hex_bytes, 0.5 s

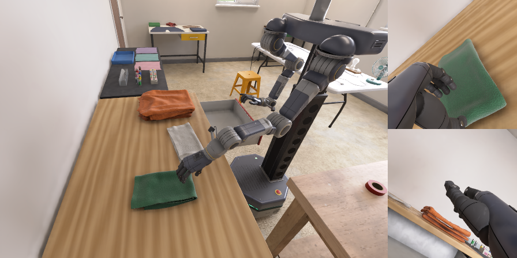R 376 675 1122, -85 47 -25, -45 -88 -13, 0, tips 64 96 80, 23 85 106, 5 84 111, -14 84 107, -36 115 94. L 5 624 481, -12 99 -2, 97 12 21, 47, tips 15 -16 124, 21 -78 125, 4 -77 125, -13 -79 122, -28 -80 110. Base. Camera 1507, 2 62 78, 100 -4 0

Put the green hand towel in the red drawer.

800800800800800800FFF8008008008008008008008008008008008008008008008138399CA800800800831800800800800800800800800800800800800800800800800800800
